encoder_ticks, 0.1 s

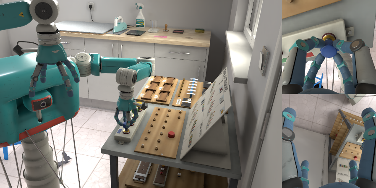R joints 142 42 -101 71 139 -99 -36, 438 -87 1156, 0 0 -100, 0 100 0, 126, tips 0 -73 123, 72 0 123, 0 72 123, -72 0 123. L joints 72 63 -52 120 -87 99 37, 405 234 873, -1 -1 -100, 83 -55 0, 25, tips 0 19 123, 19 0 123, 0 -20 122, -20 0 123. Torso joints 319. Base. Camera 1072 -431 1450, -60 68 -42, 75 67 2
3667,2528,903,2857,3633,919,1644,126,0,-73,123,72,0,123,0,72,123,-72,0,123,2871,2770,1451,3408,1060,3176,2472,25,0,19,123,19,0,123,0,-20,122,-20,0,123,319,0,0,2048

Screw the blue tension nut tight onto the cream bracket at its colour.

3667,2527,903,2857,3634,919,1644,126,0,-73,123,72,0,123,0,72,123,-72,0,123,2867,2765,1456,3407,1058,3185,2165,10,0,13,121,13,0,121,-1,-12,119,-15,0,121,319,0,0,2048
